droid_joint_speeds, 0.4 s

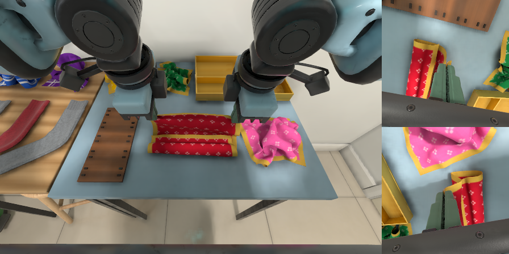R joints 148 32 -98 118 97 -84 -4, 474 -103 83, 16 0 -99, -99 2 -16, 2. L joints 148 30 -96 117 97 -85 -3, 474 87 92, 18 -1 -98, 98 1 18, 2. Torso joints 215. Base. Head 0 54. Camera 245 0 361, 58 0 -81, 0 -100 0

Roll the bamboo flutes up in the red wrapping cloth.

[0.03, 0.02, 0.00, 0.36, -0.18, 0.03, 0.36, 1.00, 0.03, 0.05, 0.00, 0.40, -0.18, 0.04, 0.37, 0.99, 0.000, 0.000, 0.000, 0.000, 0.00, 0.00]
